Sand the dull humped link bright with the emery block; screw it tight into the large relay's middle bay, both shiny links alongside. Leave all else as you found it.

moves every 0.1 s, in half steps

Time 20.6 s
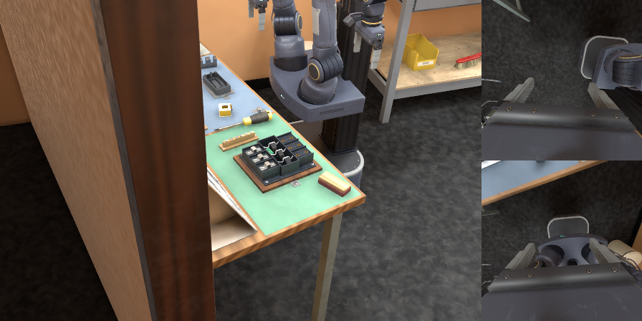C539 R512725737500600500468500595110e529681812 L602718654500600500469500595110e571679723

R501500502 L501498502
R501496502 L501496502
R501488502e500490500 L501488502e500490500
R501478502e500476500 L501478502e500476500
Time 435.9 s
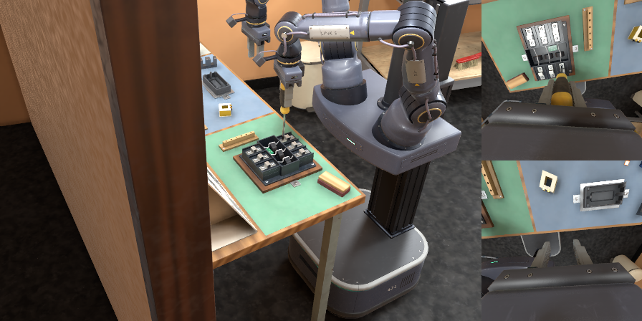C539 R510719656500600500451500587045e569632699 L531711579500600500484500599029e602637551

L501506497498606501500
L501506497501608502500
L501506497501606502500
L499506498501606502500
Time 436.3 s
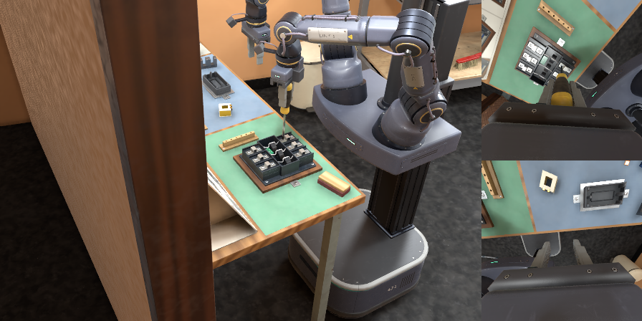C539 R510719655500600500451500587045e569632699 L530711579501600500560499580029e600640546

L500506500501604502500
L500506500501604502500e490520474
L500506500501606502500
L500506500501606502500
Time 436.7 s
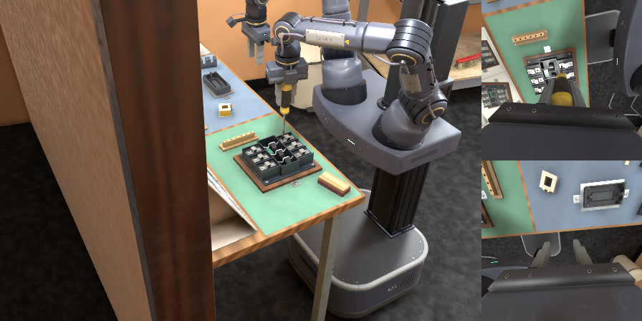C539 R510719655500600500451500587045e569632699 L530711579501600500599499514029e598644541

L501506502501608502500
L501506502501606502500
L501506502503604501500e487526473
L503506501503606501500
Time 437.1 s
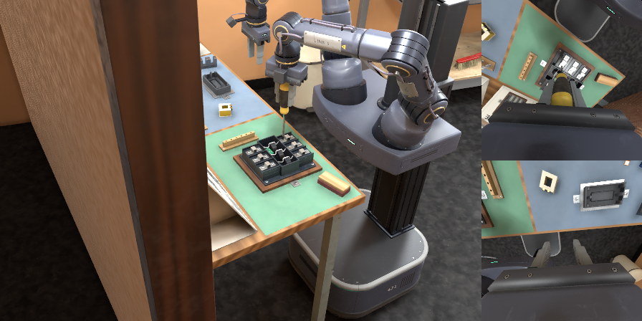C539 R510719655500600500451500587045e569632699 L530711579500600499579499439029e595648537

L503504501503596501500
L503498501
L503492501502494499500
L503490501500446500500
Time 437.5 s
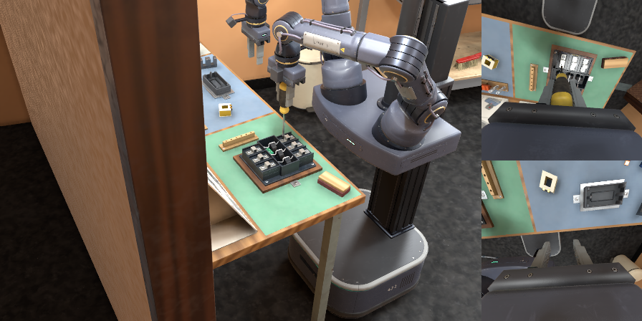C539 R510719655500600500451500587045e569632699 L530711579501600500564500423029e594650535

L503492501500414500500
L504496499500402500500e510482515
L504498499500398500500
L502498499500400500500
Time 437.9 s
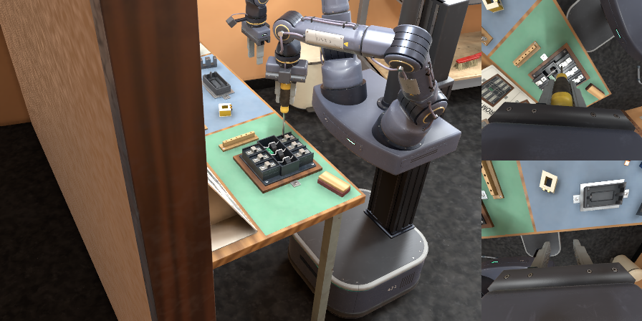C539 R510719655500600500451500587045e569632699 L530710579500600500599500487029e597646539

L503498501498400501500
L503498501498398501500
L504498500500398500500
L504498499500398500500
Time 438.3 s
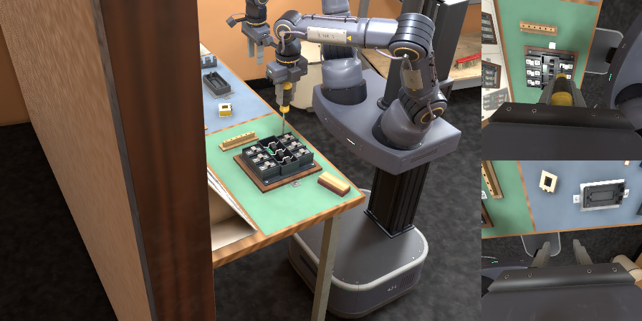C539 R510719656500600500451500587045e569632699 L530710579500600500580500560029e600642544

L504498499500396500500e508490514
L503498501500396500500
L503500501500398500500
L503498501501400502500
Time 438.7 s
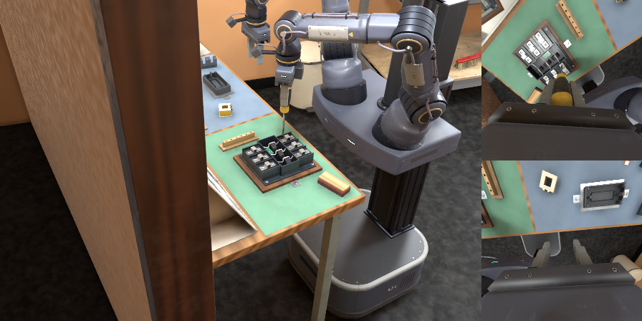C539 R510719655500600500451500587045e569632699 L530710579500600500514500599029e601639548

L503498501500398500500
L503498501500396500500
L503498501500400500500
L503498501500400500500
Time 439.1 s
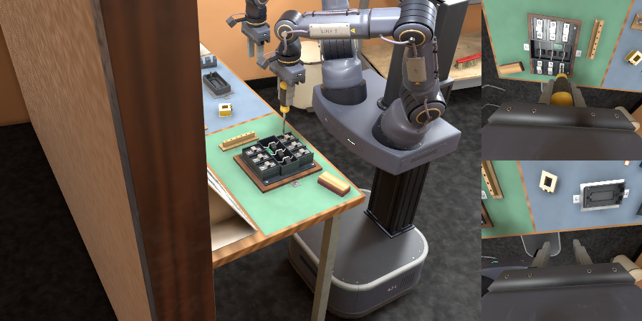C539 R510719655500600500451500587045e569632699 L530710579500600500440500580029e602636553

L503498501500398500500
L501498502500400500500e501494514
L501498502498400501500
L501500502498396501500
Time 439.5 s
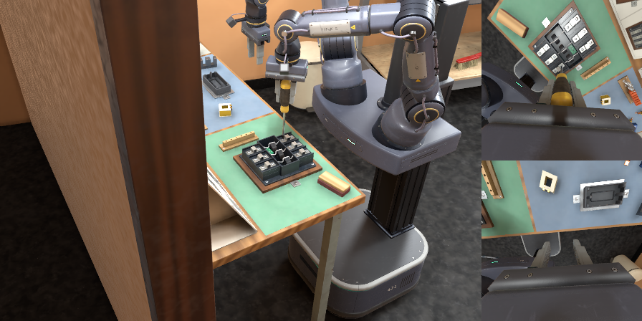C539 R510719655500600500451500587045e569632699 L530710580500600500401501514029e603635557

L503498501501398502500
L502498499501400502500
L502498499500406500500
L500498500500442500500
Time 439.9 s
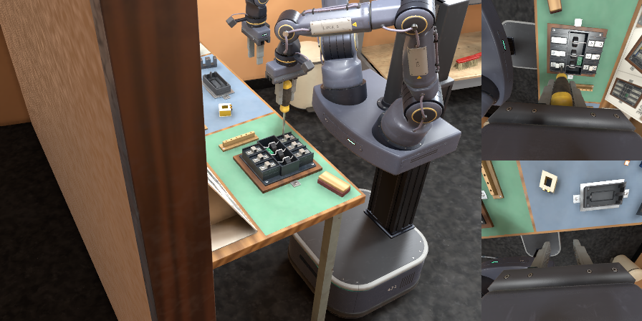C539 R510719656500600500451500587045e569632699 L530710580500600500416500446029e604633561

hold
hold
L504498500500500500500
hold
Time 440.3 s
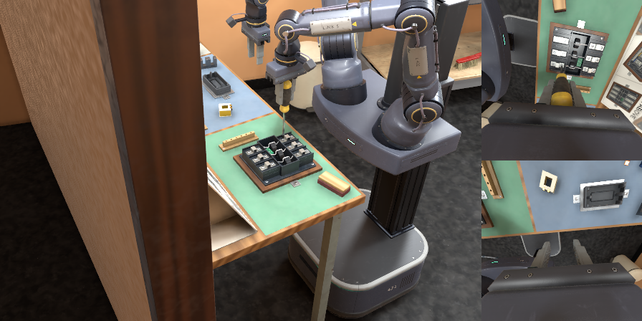C539 R510719655500600500451500587045e569632699 L530710580500600500417500444029e604633561

L503500501
L502506499
L504512499500506500500
L504510499500544500500
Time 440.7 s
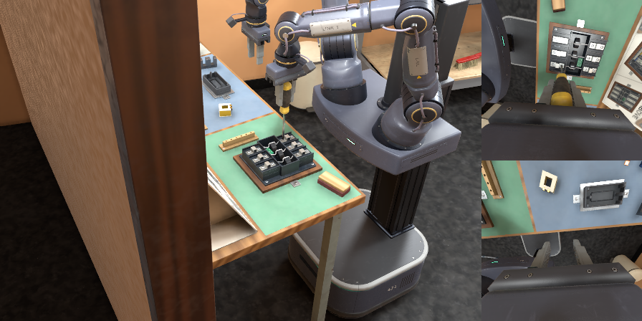C539 R510719656500600500451500587045e569632699 L530711580500600500414500449029e604633561

L504504500500584500500e496508478
L504504499500600500500
L504504499500604500500
L504504499500606500500
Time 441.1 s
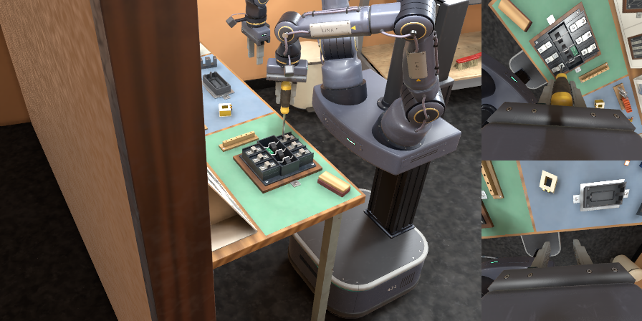C539 R510719655500600500451500587045e569632699 L530711580500600500402500522029e603635557

L504504499500606500500
L503504497500606500500
L503504497500604500500
L503504497500604500500
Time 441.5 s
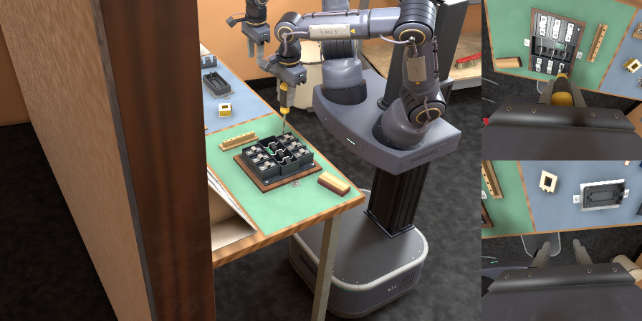C539 R510719656500600500451500587045e569632699 L530711579500600501447500585029e602636553

L501504497498606501500e492514475
L501504497498608501500
L501504497501606502500
L501504497501604502500
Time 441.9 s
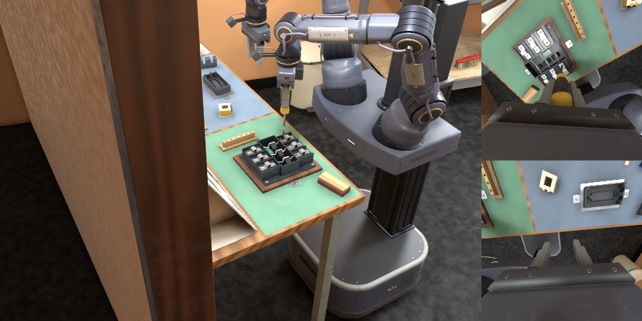C539 R510719655500600500451500587045e569632699 L531711579501600501523499597029e601639548

L502504499499608503500
L500504500499608503500
L499504498501602502500
L499504498501580502500
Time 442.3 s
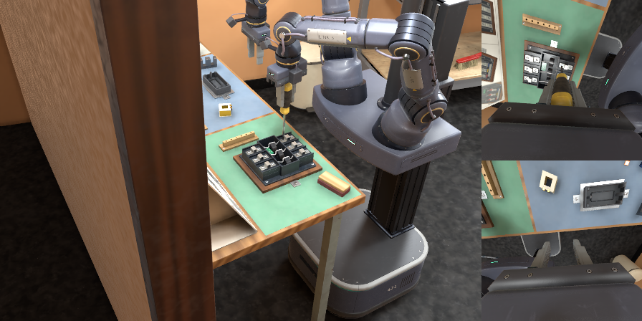C539 R510719655500600500451500587045e569632699 L530711579501600500582499557029e599642544

L500504500501554502500e493512483
L501504502499544503500
L501504502501542502500
L500504500501540502500
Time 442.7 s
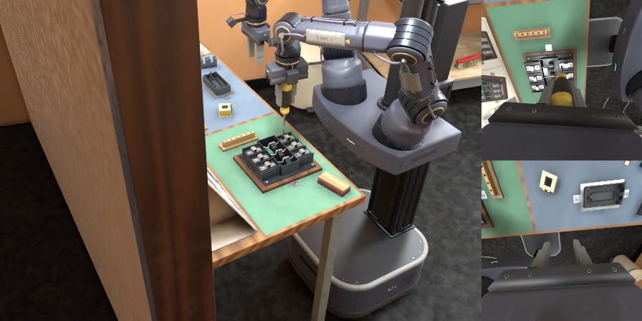C539 R510719655500600500451500587045e569632699 L530711579501600500595499530029e598643542

L500504500501542502500
L501504502501542502500
L503504501501542502500
L503504501501542502500
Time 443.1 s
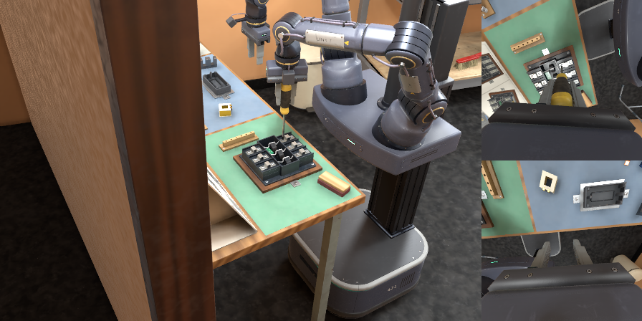C539 R510719655500600500451500587045e569632699 L530711579500600500600500505029e598645540

L503498501500498500500
hold
hold
hold
hold
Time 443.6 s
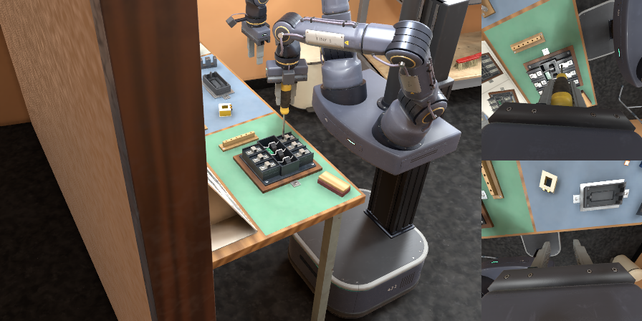C539 R510719655500600500451500587045e569632699 L530711579501600500600499509029e598644541

R506496493502504499500 L502490499
R510492487503508497500 L502482499500492500500
R515488477502514493500 L503484501500462500500
R520484469503522490500 L503492501500428500500
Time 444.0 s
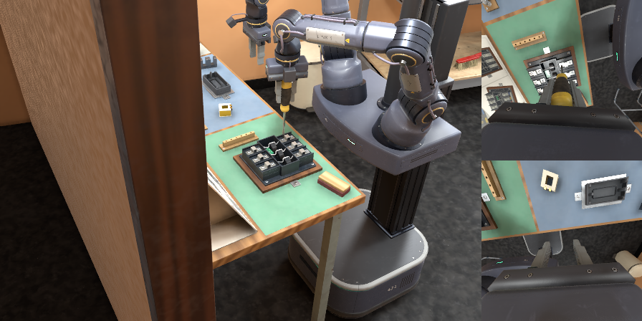C539 R511718653503600501457501590045e568631696 L530709579501600500598499522029e598643542

R522482463506528487500 L502496499500414500500
R523482461505530485500 L502496499500410500500
R523482461505530485500 L502496499500410500500
R523484465503530486500 L503494501498412501500
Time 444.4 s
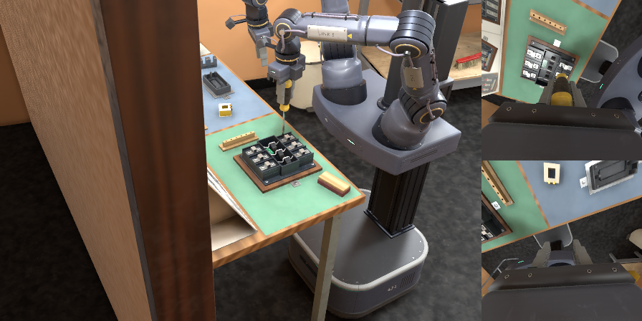C539 R516714644514599503478500598045e566629688 L530709579501600501563499578029e600640546

R521484466502532484500 L503494501498410501500e507492512
R522484468500532485500 L503494501501418502500
R520484469500530485500 L502492499504448500500
R520484469498530484500 L501488504509476501500
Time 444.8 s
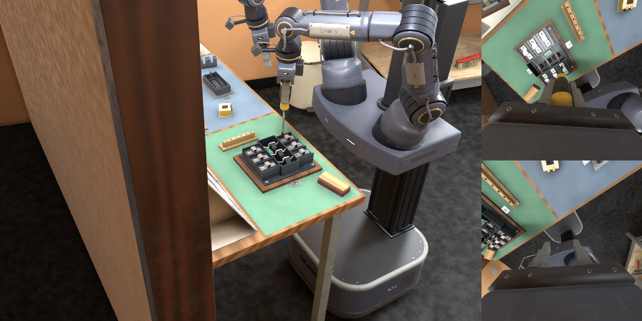C539 R520711637526597500502500600045e564629682 L530707579500600502511498599029e602638549

R519484467498532484500 L501482504514486503500
R519484467498532484500 L502474506519486505500
R519484467497530486500 L502470506524482506500
R517486467495530487500 L504472509527480504500
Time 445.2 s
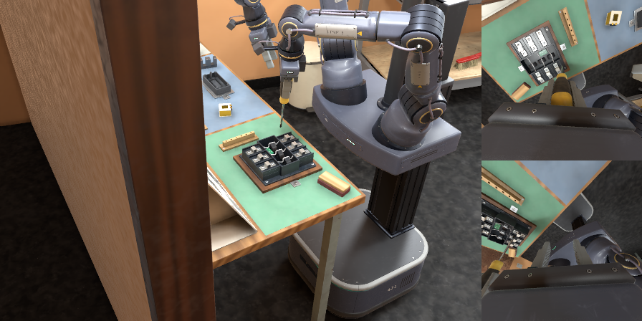C539 R524707629536593490526500597045e563629678 L530703580496599515499485599029e607638547

R517486467494530485500 L511478511528480506500
R517484467494530485500 L518486512528480506500
R519482467492532486500 L520492513528478506500
R518482465490532487500 L520496513528478506500
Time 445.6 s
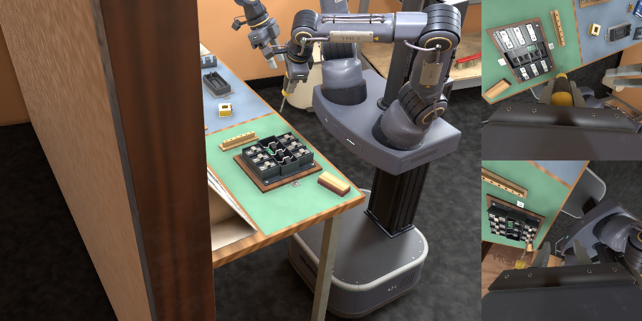C539 R527704621542588477548500588045e563629678 L533699582487593535484463592029e616636545

R517484466491530488500 L520498513528480506500
R516484464491530488500 L520502512527480504500
R515482462489530487500 L520504513527480504500
R515480462489532487500 L522504513528480506500
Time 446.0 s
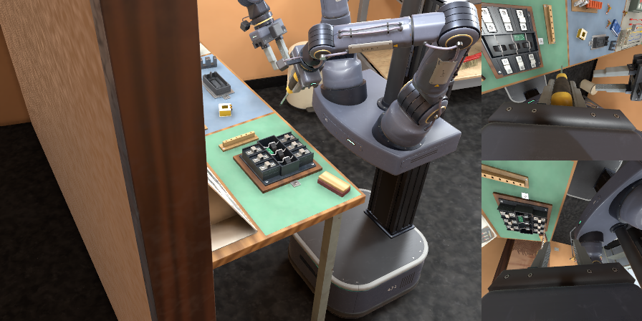C539 R530701613543581461567500574045e564629681 L537700585477583551473444578029e626635545

R518480458489532489500 L521502511526480507500
R519480456488530492500 L521502511521482505500
R517480457488528492500 L516502509516488502500
R515480462489526494500 L511502506510494503500
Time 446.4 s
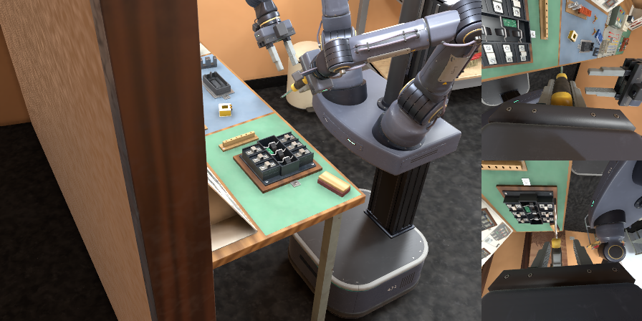C539 R534696604538574445582500557045e566629687 L541701587467572560466431564029e634633548

R512484470491518495500 L508502503505498502500
R508490482495510498500
R505496491
R504498500498502501500
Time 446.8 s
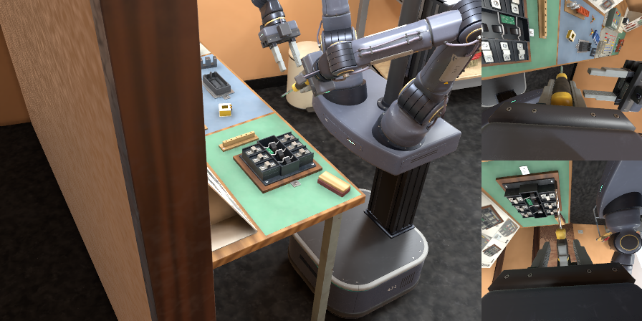C539 R535694599534571439587500549045e567630689 L541701588466571562466429562029e635633549

hold
R501498502
hold
hold
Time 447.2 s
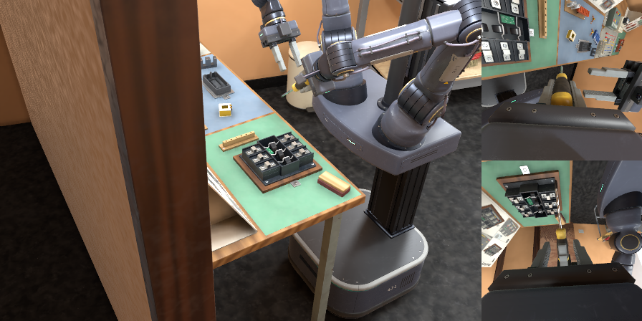C539 R535694599534571438588500548045e567630690 L541701588466571562466429562029e635633549

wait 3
R503504497
R506512489
R513524480
R519534473
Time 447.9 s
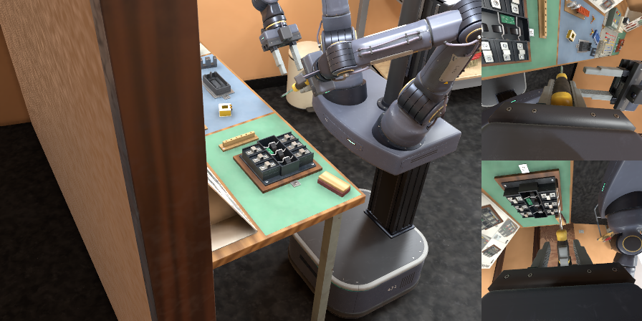C539 R536697596534571438588500548045e566629687 L541701588466571562466429562029e635633549

R522538468e499492455
R520538469500500500500
R515528477
R510516487
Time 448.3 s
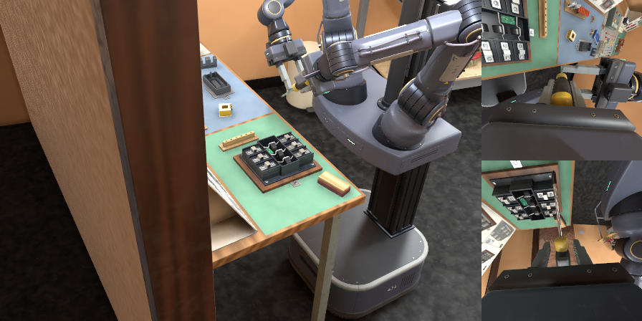C539 R540705589534571438587500548045e566628678 L541701587466571562466429562029e635633549

R507506495
hold
R501498502
R501498502500500500460
R501498502500500500460
R501500502500500500460
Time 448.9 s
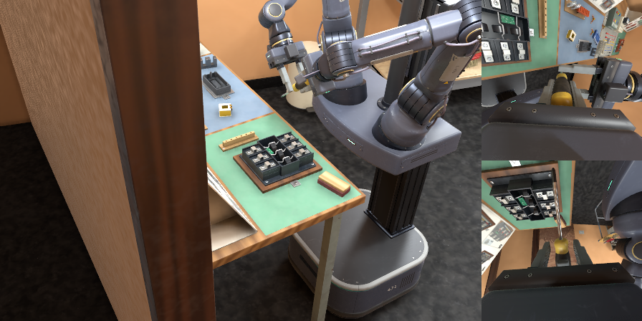C539 R541706589534571438587500548045e566628677 L541701588466571562466429562029e635633549

hold
R503498501500500500460
hold
hold
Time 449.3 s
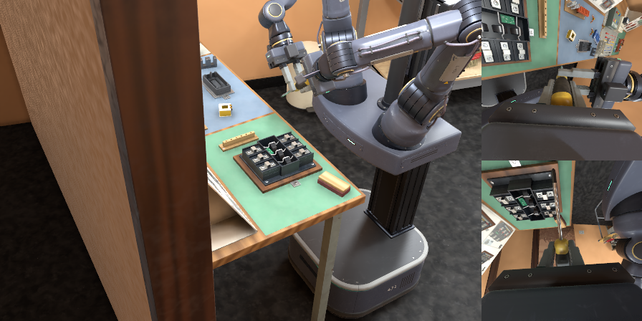C539 R541706589534571438588500548026e566628677 L541701588466571562466429562029e635633549

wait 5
L501500502500500500521
hold
hold
hold
hold
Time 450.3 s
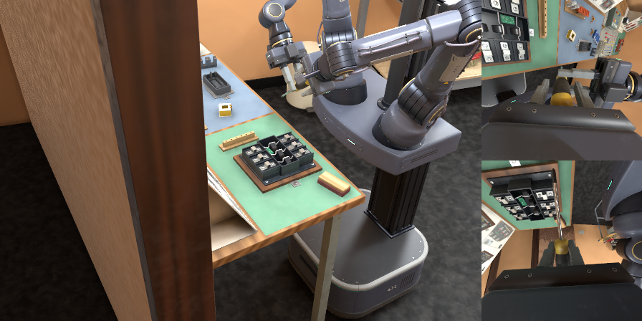C539 R541706589534571438587500548026e566628677 L541701588466571562466429562050e635633548

L503498501
L506492498
L509484490
L516470474
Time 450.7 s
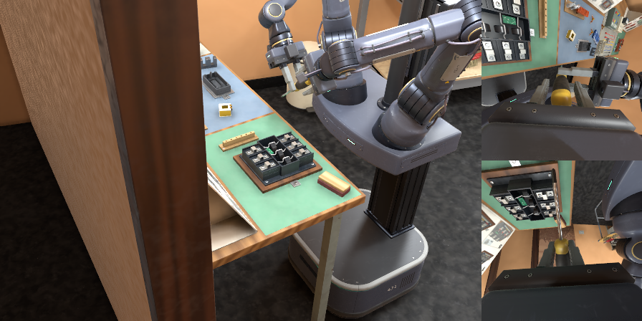C539 R541706589534571438587500548026e566628677 L543699586466571562466429562050e636633549

L526450457
L537442440497500497500
L545450429491500495500
L549472423484500491505
